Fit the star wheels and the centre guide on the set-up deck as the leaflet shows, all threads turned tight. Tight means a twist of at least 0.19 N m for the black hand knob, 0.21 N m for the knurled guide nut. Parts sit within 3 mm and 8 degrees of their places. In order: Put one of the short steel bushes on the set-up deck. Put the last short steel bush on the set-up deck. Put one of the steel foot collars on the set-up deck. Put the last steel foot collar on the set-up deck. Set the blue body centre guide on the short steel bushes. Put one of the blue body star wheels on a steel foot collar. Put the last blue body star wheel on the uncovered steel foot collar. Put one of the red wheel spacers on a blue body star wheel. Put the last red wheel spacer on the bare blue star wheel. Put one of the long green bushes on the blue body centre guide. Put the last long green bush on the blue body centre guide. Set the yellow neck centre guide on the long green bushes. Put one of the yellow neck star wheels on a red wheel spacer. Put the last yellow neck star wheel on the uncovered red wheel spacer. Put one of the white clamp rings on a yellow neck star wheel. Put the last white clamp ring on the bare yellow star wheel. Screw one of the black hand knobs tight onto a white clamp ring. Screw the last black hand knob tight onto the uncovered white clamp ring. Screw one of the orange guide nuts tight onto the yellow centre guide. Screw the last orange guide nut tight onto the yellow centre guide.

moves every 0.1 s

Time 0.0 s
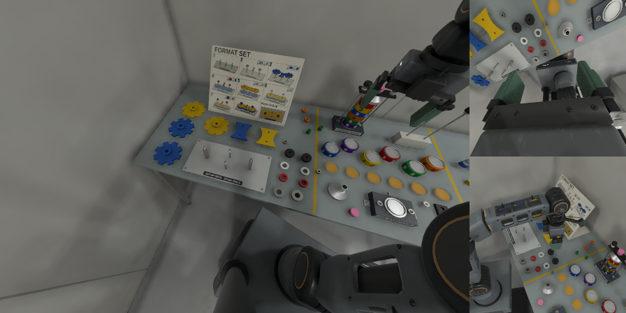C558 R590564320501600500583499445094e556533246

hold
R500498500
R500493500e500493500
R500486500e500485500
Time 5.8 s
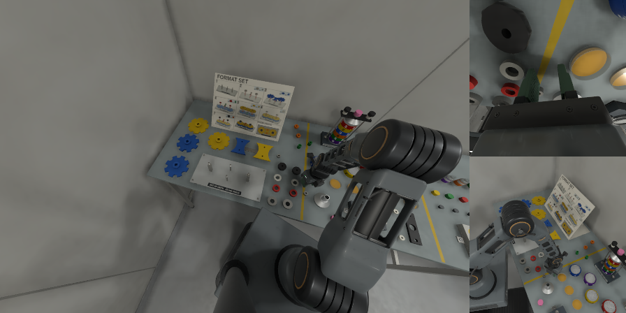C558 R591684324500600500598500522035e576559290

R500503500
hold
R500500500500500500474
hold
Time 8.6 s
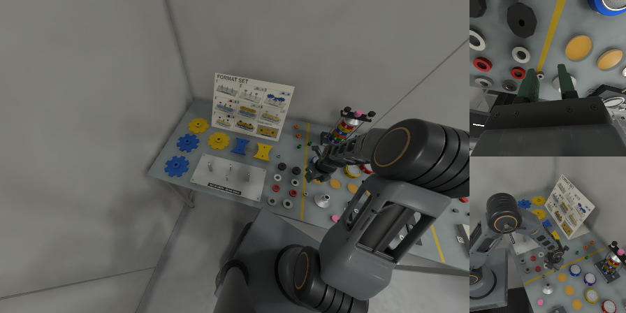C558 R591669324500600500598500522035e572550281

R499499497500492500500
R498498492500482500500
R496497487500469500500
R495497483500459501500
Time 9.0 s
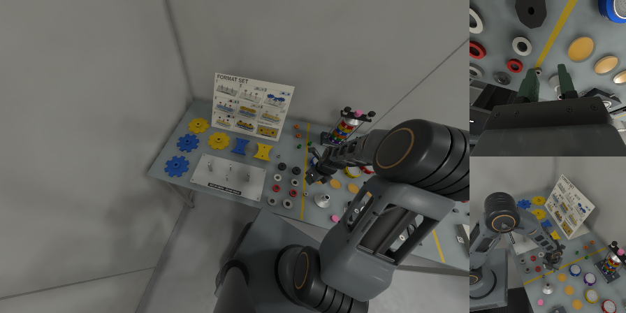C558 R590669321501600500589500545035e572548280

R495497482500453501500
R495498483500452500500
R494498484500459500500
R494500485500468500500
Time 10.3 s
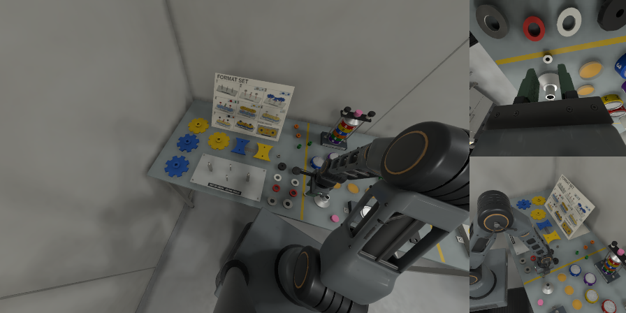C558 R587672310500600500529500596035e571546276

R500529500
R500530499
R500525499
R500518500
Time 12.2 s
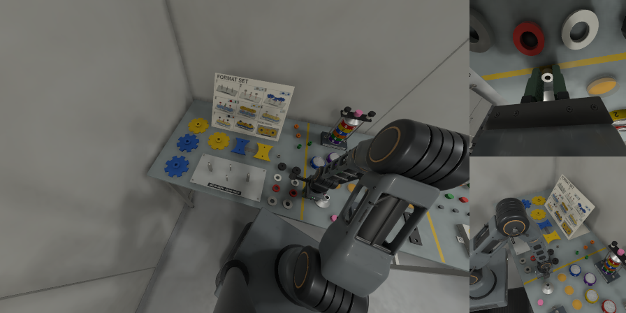C558 R587683310500600500529500596019e575555286

R499471501
R496461501
R486463501500501500500
R476474501500504500500
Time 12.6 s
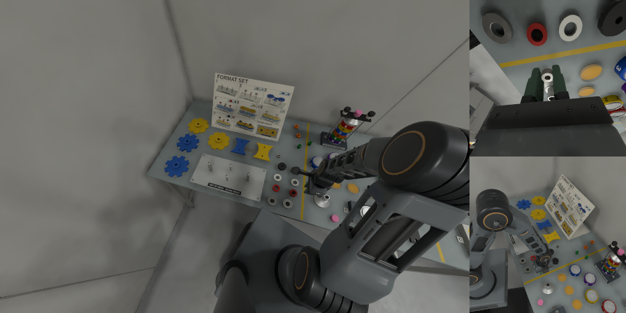C558 R583669310501600500531500595019e569545276

R471484503500510500500
R469490503500516501500
R465493503500519501500
R461495503500520500500
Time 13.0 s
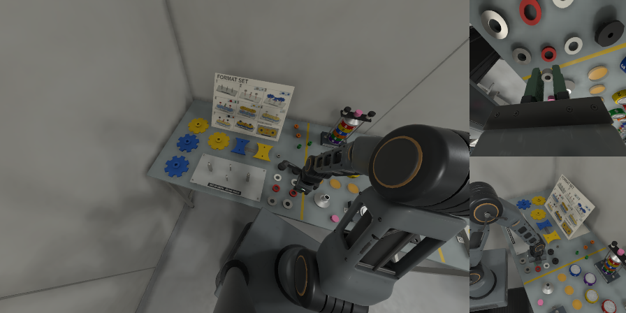C558 R569665311500600500551500586019e561542272

R457496504500520500500
R454497503500520501500
R453497503500520501500
R452497503500520500500
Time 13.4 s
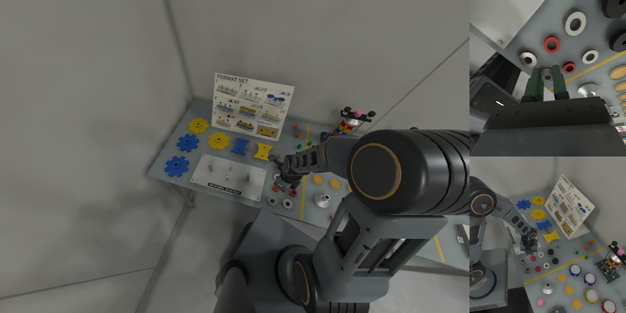C558 R550664313501600500574499568019e553541271

R452497504499520500500
R453498505500520501500
R455498506500520501500
R457498505500520501500
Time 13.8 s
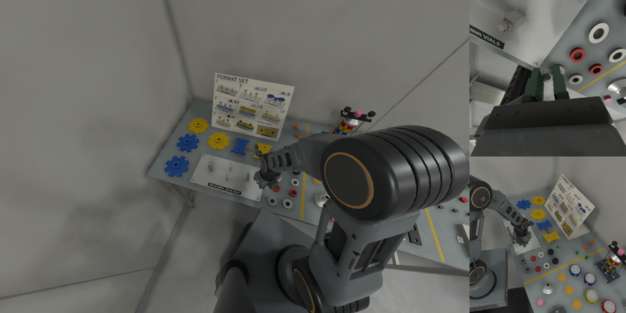C558 R531663315501600500590499544019e544541272

R459497506500520500500
R461497508500520500500
R460498510500520501500
R459498511500520501500
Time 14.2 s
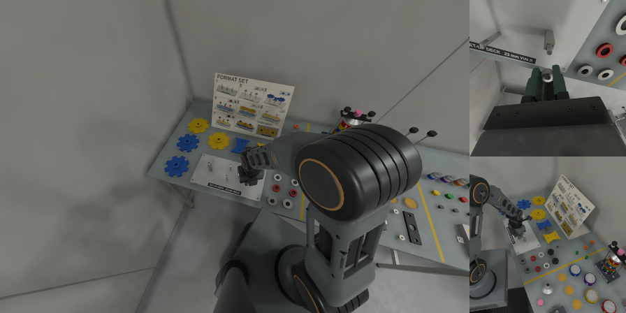C558 R515662318500600500599500517019e536543273

R461498513500519500500
R464498514500520500500
R469499514500520500500
R472499514500519501500
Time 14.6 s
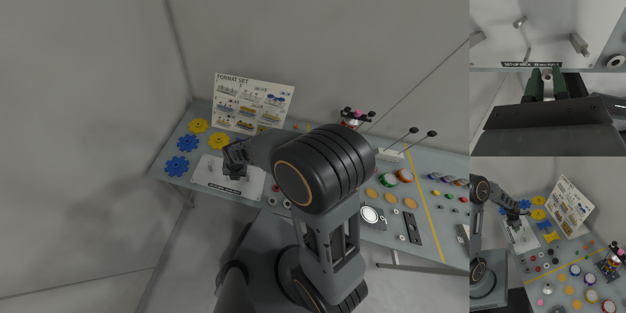C558 R500661323501600500599499488019e529547276

R476501512500517501500
R479503510500515500500
R484506508500509500500
R489508506
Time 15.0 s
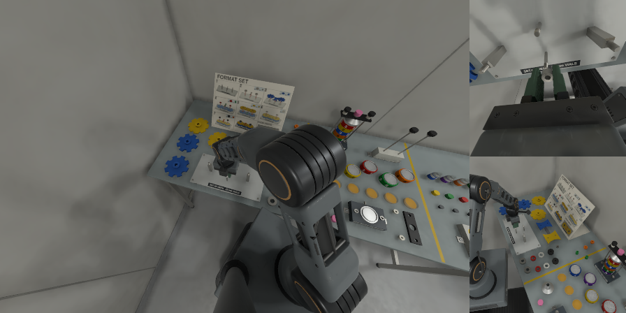C558 R492663327500600499596500471019e525551279

R495506503501501500500
hold
R500500500500500500500
hold
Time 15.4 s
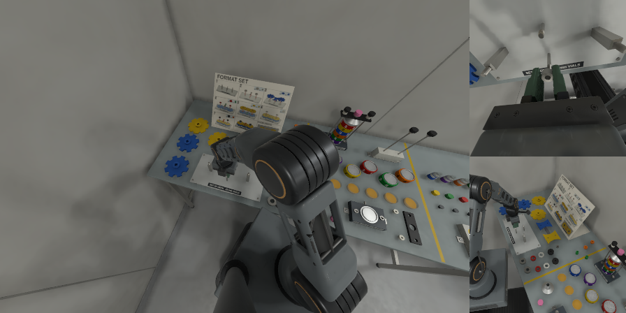C558 R491664328500600500596500471019e523553280

R501500500
hold
hold
hold
R501503498
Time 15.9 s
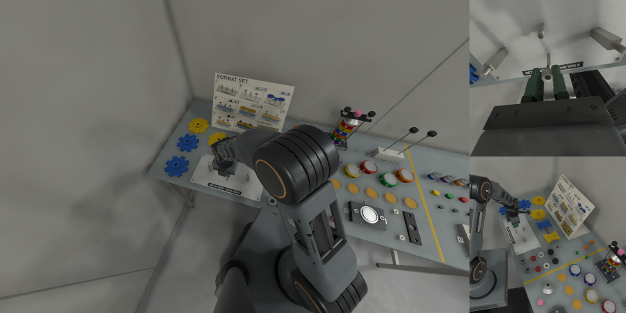C558 R491664328500600500596500471019e523553280

R501506496
R501510496
R501512498
R501518500
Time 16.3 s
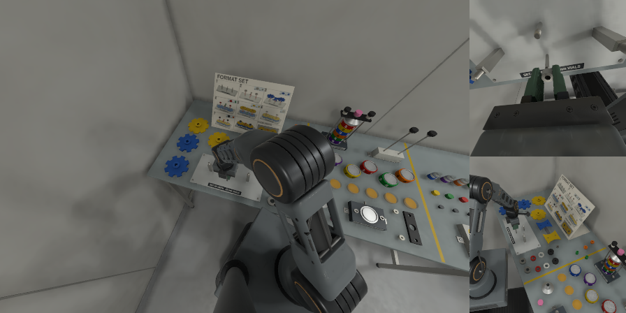C558 R492667327500600500596500471019e522554281

R501525500
R501529500
R501528499
R501521499
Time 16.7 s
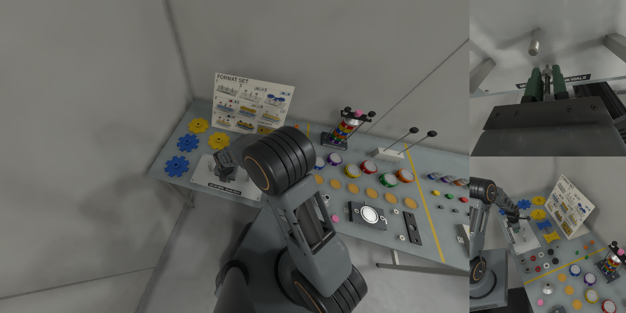C558 R492677327500600500596500471019e519560286

R501514499
R501507500
hold
hold
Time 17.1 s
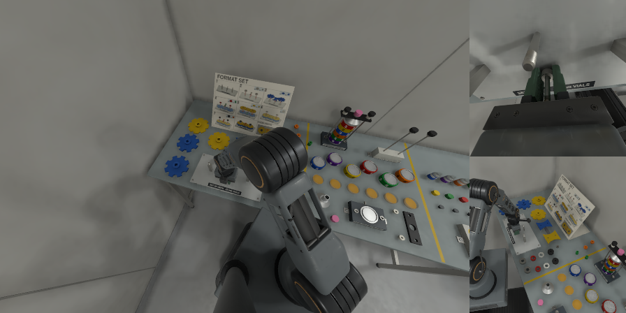C558 R491682327500600500596500471019e518563288

R501500499500500500510
hold
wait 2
R501500500
hold
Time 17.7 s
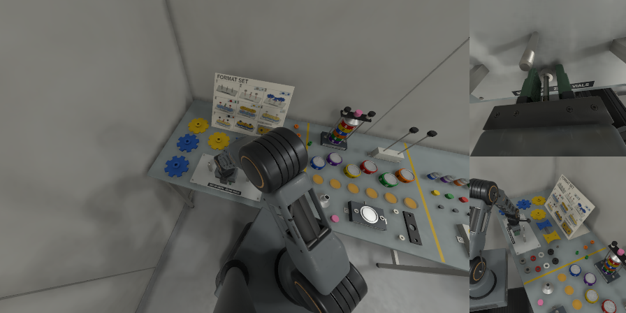C558 R492682327500600500596500471029e518563288

R500498501
R500490500
R500479500
R500464500
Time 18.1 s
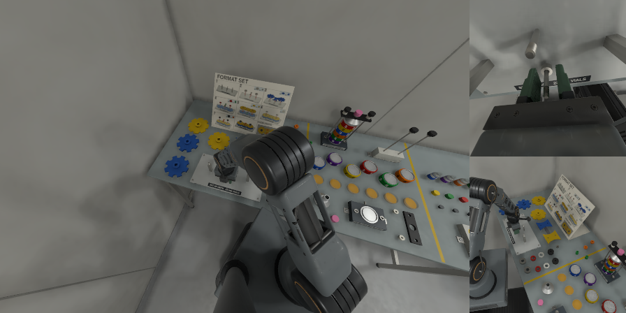C558 R492676327500600500596500471029e519560286

R502454502500500500506
R518464510
R536480519
R547495525
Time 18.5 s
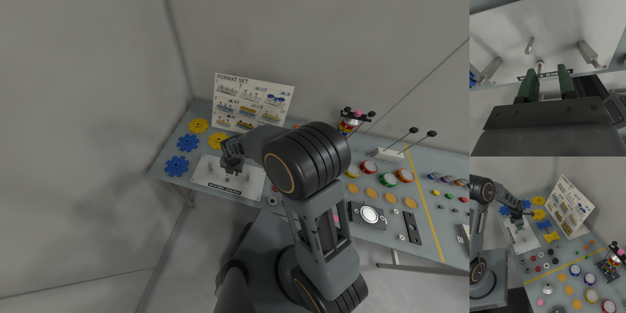C558 R501663332500600500596500471035e527552281

R550501526
R549504526
R550505526
R550505526
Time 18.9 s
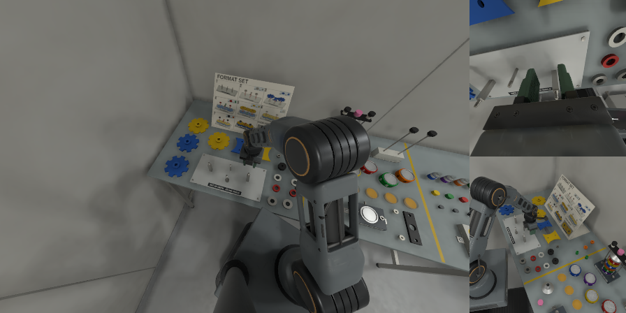C558 R522665343500600500596500471035e537553287

R549505526
R549505526500499500500
R549505525
R550505525
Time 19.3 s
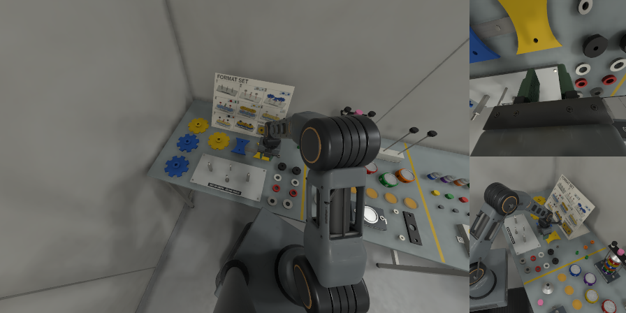C558 R542667353500600499596500472035e547557293

R549505524
R545507523
R540509520
R527511514
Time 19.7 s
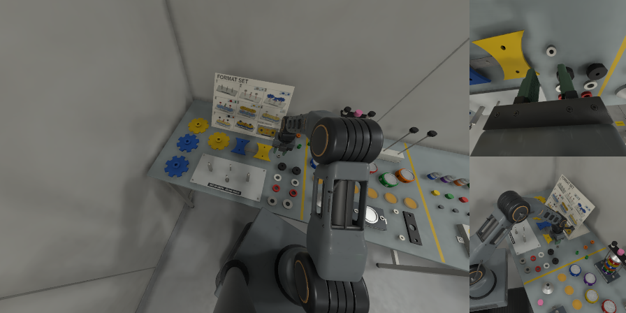C558 R560670363500600499596500472035e556564299

R514511507
R505507502501500500500
R501502501
hold
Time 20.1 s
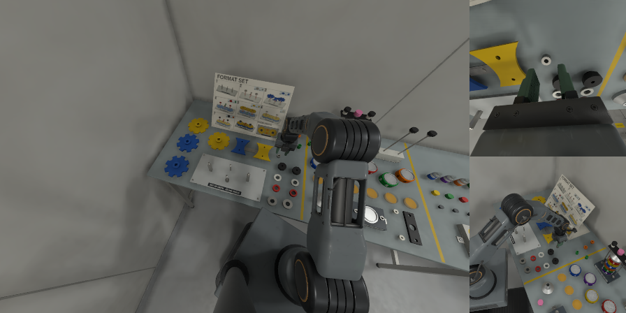C558 R562672364500600500596500472035e558567301

hold
hold
hold
R499508500500500500494
R499516501
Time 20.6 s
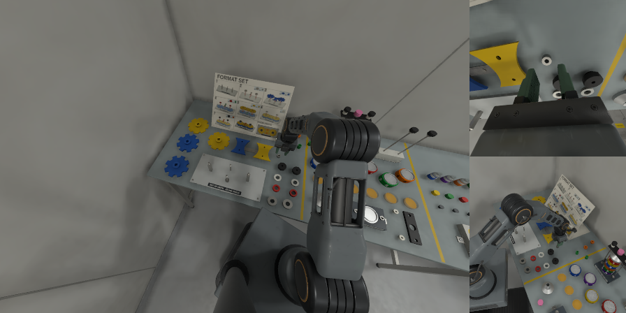C558 R562672364500600500596500472035e558567302

R499523501
R499524501
R499521500
R500515500
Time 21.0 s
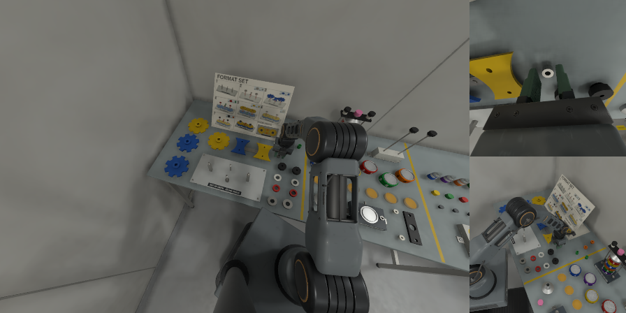C558 R562683364500600500596500472029e558573305

R500508500
hold
hold
R500500500500500500480
hold
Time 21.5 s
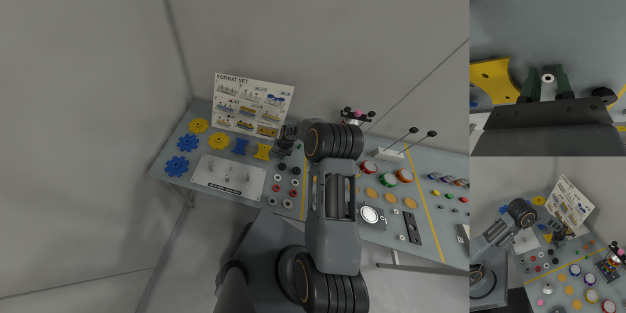C558 R562685364500600500596500472029e558575306

hold
hold
hold
hold
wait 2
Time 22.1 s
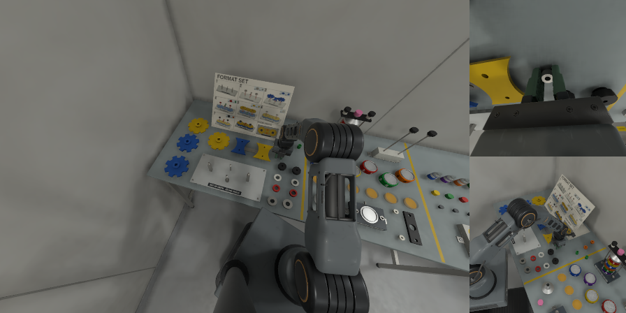C558 R562685364500600500596500472018e558575306

R500493500
R500485500
R499472500
R496462498
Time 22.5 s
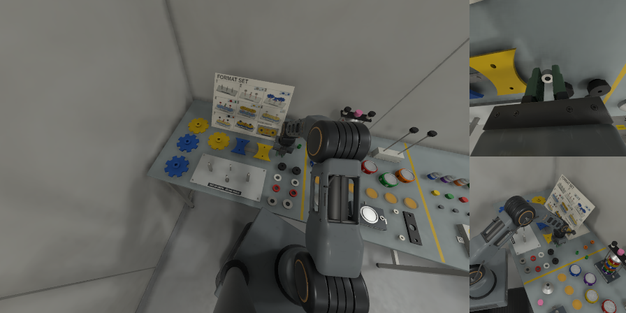C558 R562679364500600500596500472018e558571304

R481460494
R464468487
R452479484
R448487482
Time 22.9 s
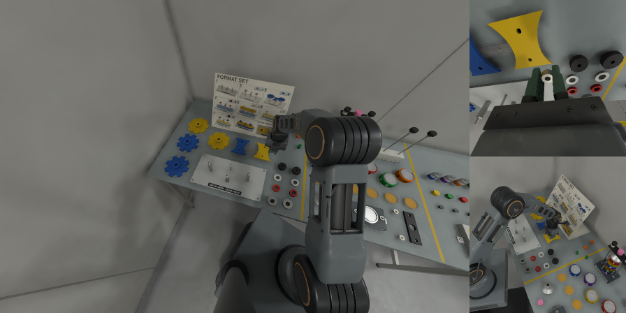C558 R549665360500600500596500472018e551560296

R448493482
R447495482
R446495482
R446495481
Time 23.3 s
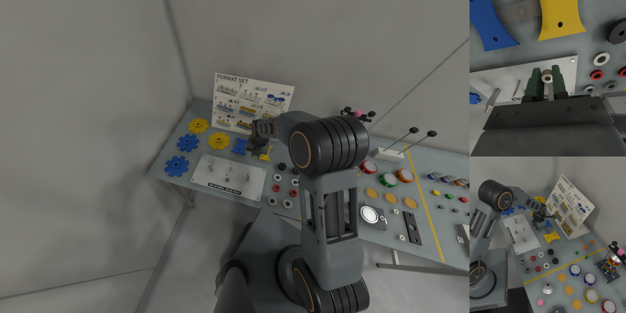C558 R527663352500600500596500472018e541556292

R446495481
R447496481
R449498482
R455501485500500500500
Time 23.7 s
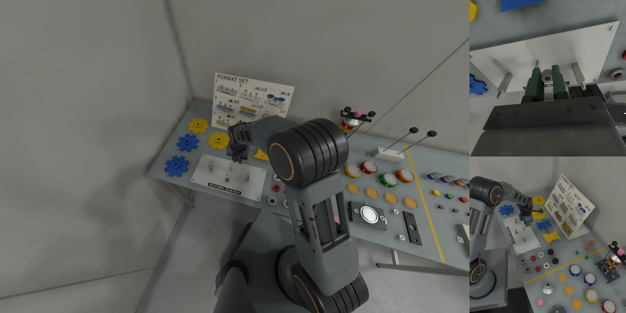C558 R503661344500600500596500472018e530555287

R469505490
R483508494
R494506497
hold
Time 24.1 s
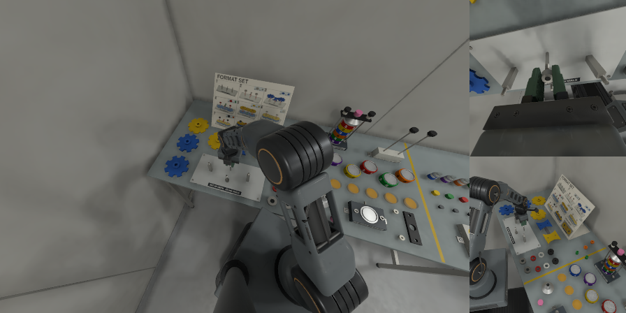C558 R496664341500600500596500472018e525557287

hold
hold
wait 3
R500504501
R500508502
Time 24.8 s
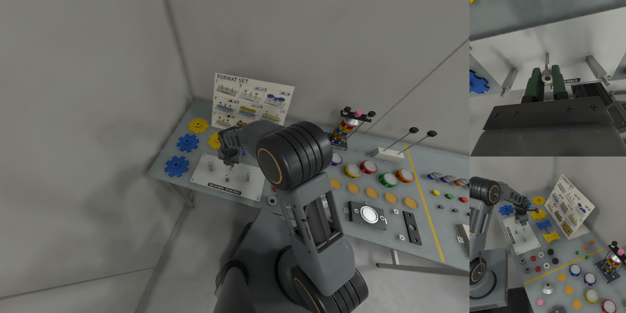C558 R496664341500600500596500472018e525557287

R500511501
R500512500
R500518500
R500526500
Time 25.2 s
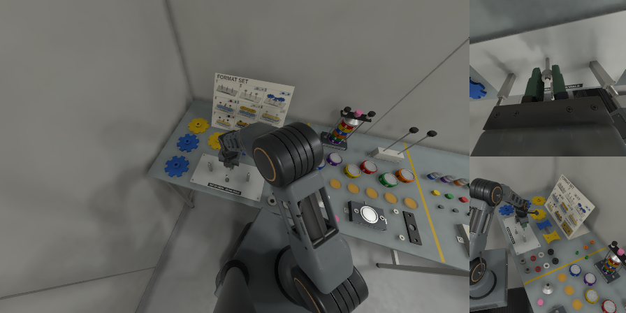C558 R496671342500600500596500472018e524560290

R500529500
R501527500
R501521500
R501513500
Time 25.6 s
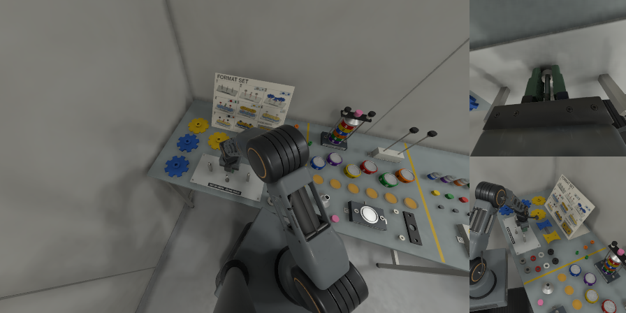C558 R496681341500600500596500472018e522567294

R501505500
hold
R501501500
hold
R501501500500500500511
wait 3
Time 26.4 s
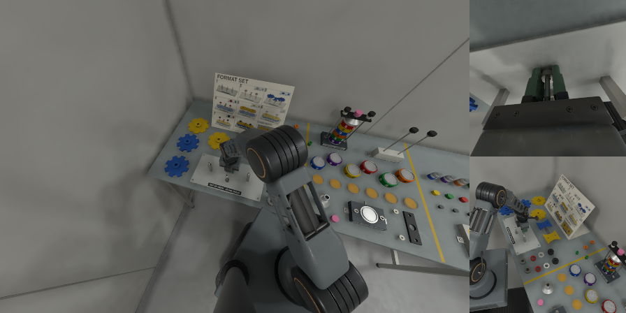C558 R496682342500600501596501472019e522568294

hold
hold
R499497500
R499489500
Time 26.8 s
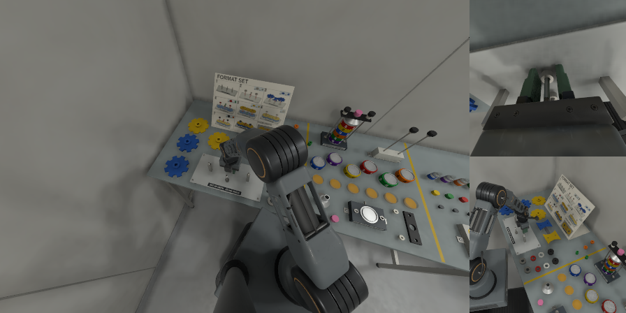C558 R496682342500600500596500472029e522568294

R500478500
R500463500
R502452500
R510454497
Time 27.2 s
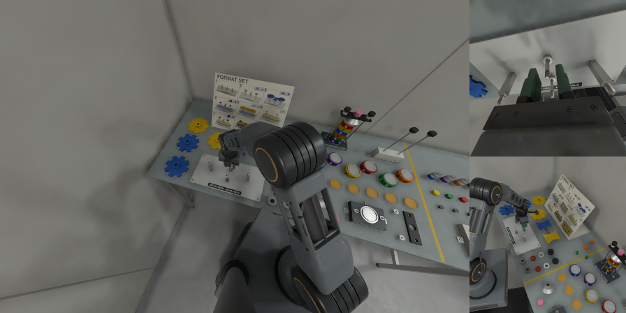C558 R496668341500600501596501472029e525559289

R519463493499501500529
R524478490498507503500
R526488489497513506500
R530495487497516508500
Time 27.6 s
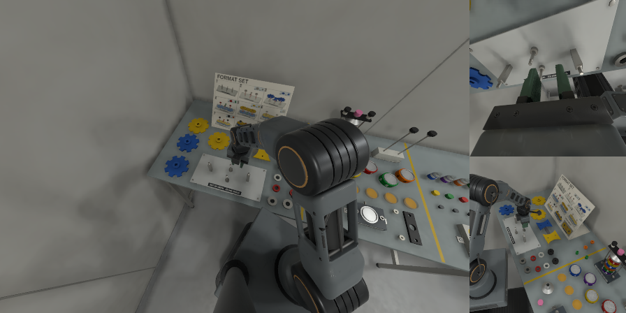C558 R506657337494600498592505460031e532551282

R534497485497517508500
R539499483497518508500
R542500483497517508500
R544502482497517508500
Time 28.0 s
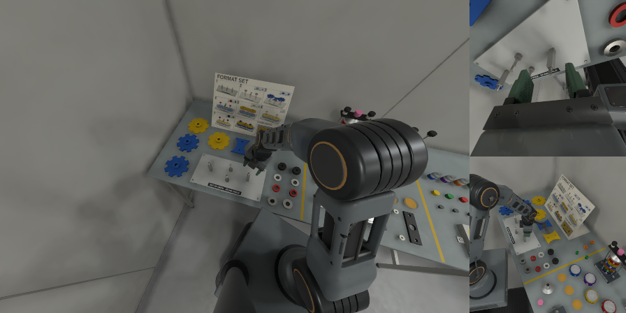C558 R523657330481598497578513439058e542545278

R545502482497517508500
R544502482497517508500
R544502482497518508500
R545502482497518508500
